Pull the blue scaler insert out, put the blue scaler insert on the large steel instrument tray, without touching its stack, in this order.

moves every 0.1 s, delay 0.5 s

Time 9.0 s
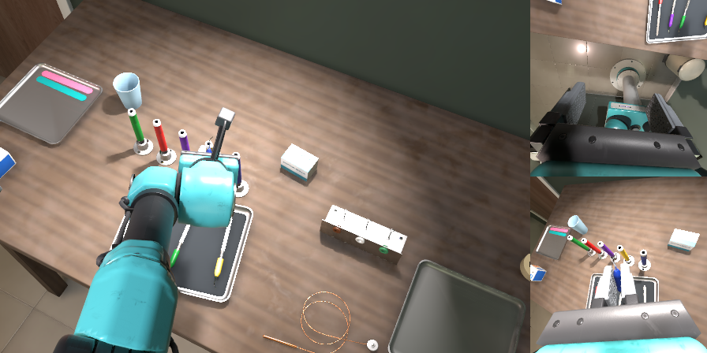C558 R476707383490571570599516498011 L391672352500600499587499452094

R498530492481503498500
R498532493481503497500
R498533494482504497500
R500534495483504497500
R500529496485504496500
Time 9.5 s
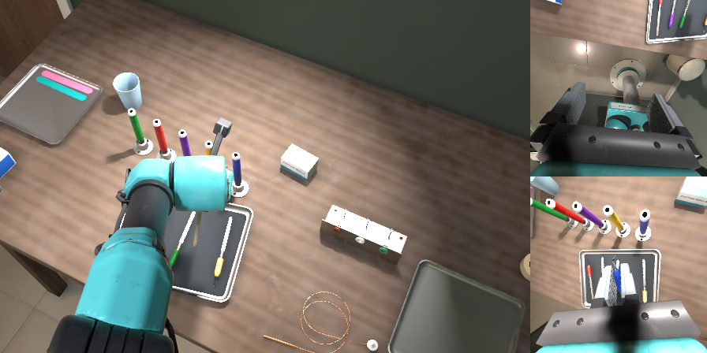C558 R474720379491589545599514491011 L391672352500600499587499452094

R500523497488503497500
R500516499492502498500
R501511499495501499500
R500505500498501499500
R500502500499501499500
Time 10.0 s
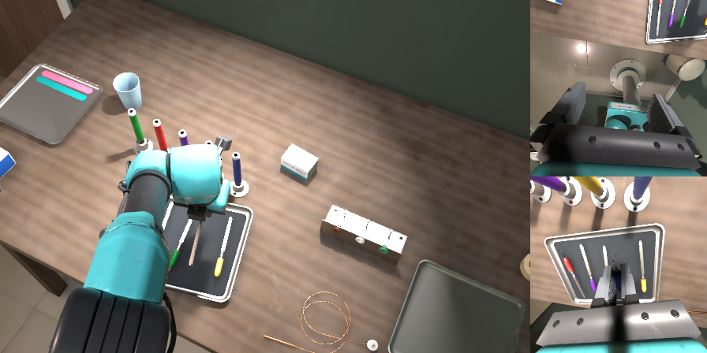C558 R473738375497599513598505481011 L391672352500600499587499452094

hold
R500500500
hold
hold
R500505500
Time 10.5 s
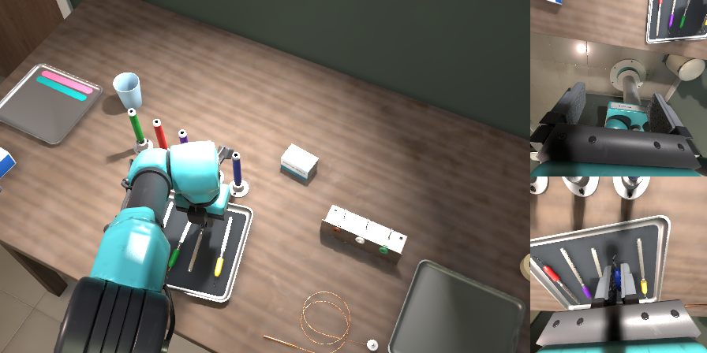C558 R473744374500600502597500477011 L391672352500600499587499452094

R500511500
R500516500
R499517500
R499516500
R500512500
R500509500
R500507500
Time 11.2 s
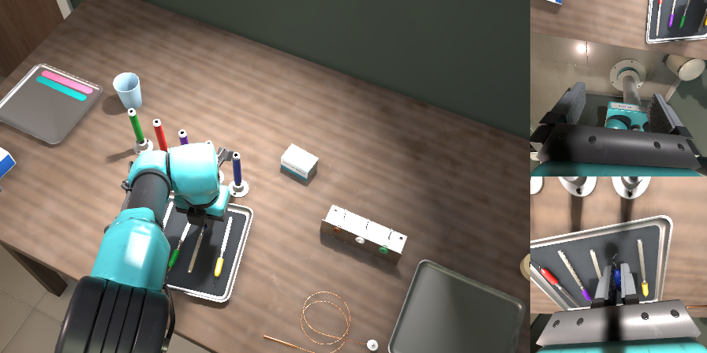C558 R473747374501600501597500477011 L391672352500600499587499452094

R500505500
R500503500
hold
hold
R500500500500500500513
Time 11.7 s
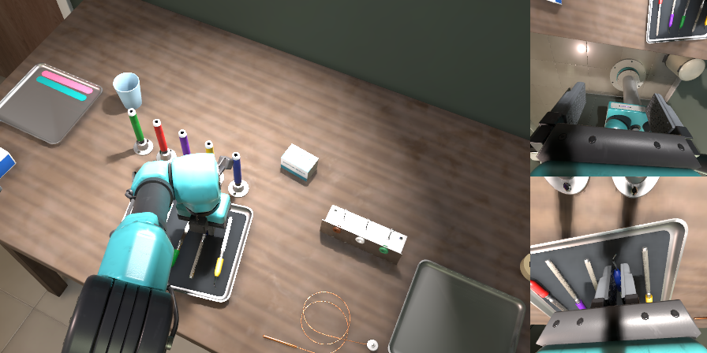C558 R473754374501600502597500477011 L391672352500600499587499452094

hold
hold
hold
R500499500
R500495500
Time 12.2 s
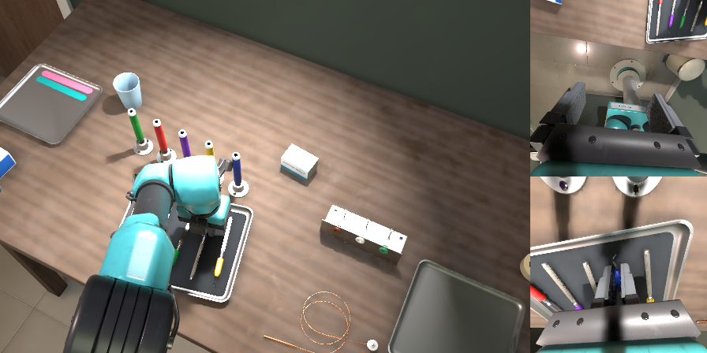C558 R473755374501600502597500477011 L391672352500600499587499452094

R500489500
R500480500
R500471500500500500520
R500463500
R500460500500500500533
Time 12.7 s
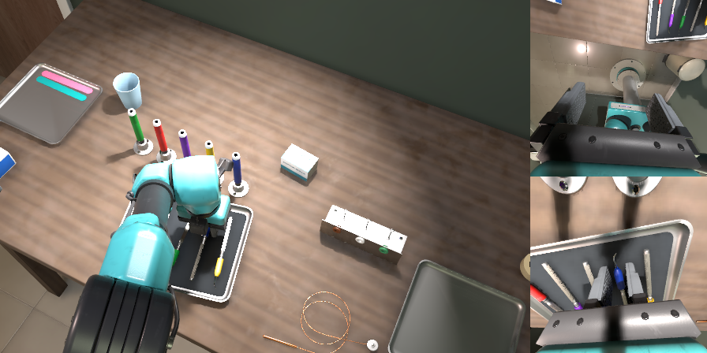C558 R473754374501600502597500477024 L391672352500600499587499452094

R500463500
R500468500500500500523
R500477500
R500486499
R500493500
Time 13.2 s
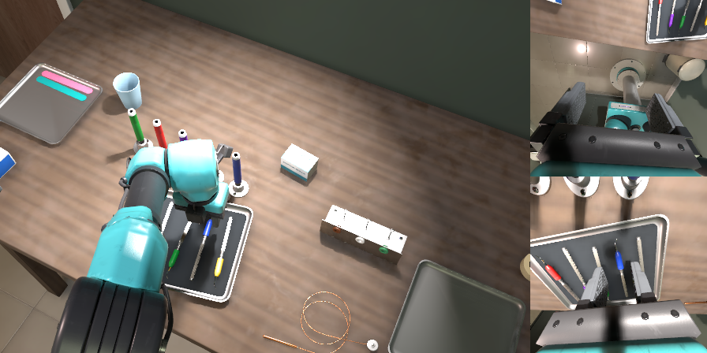C558 R473738374501600502597500477047 L391672352500600499587499452094

hold
hold
hold
hold
hold
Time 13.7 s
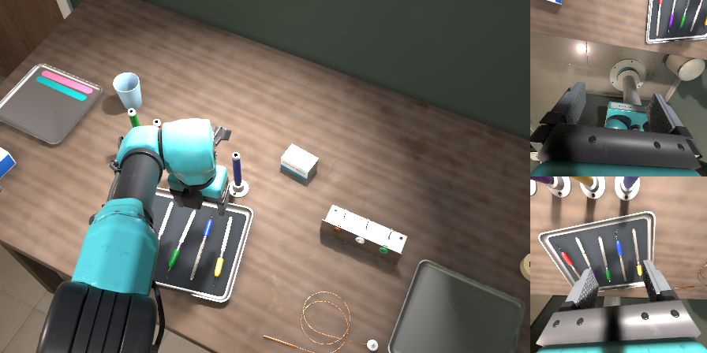C558 R473727374501600502597500477070 L391672352500600499587499452094

hold
hold
hold
hold
hold
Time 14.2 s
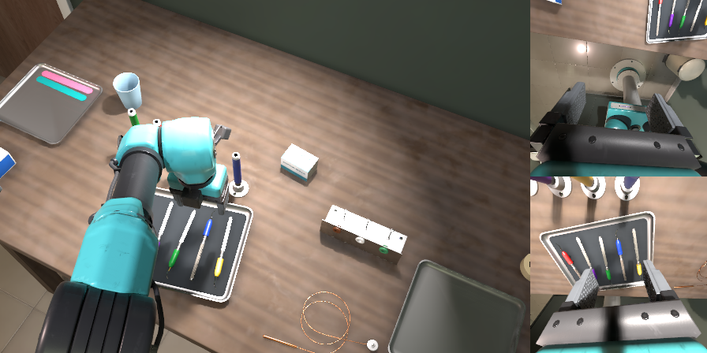C558 R473727374501600502597500477070 L391672352500600499587499452094

hold
hold
hold
hold
hold
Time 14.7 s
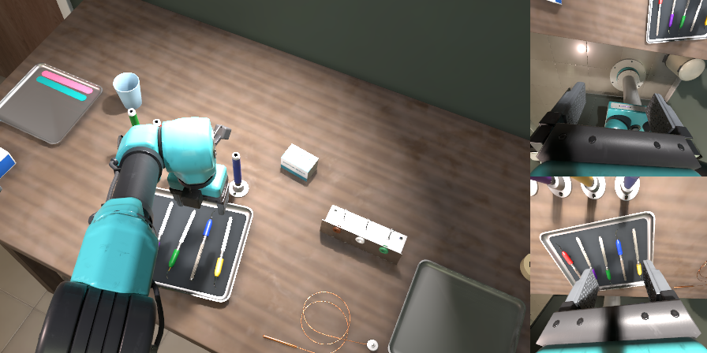C558 R473727374501600502597500477070 L391672352500600499587499452094

done
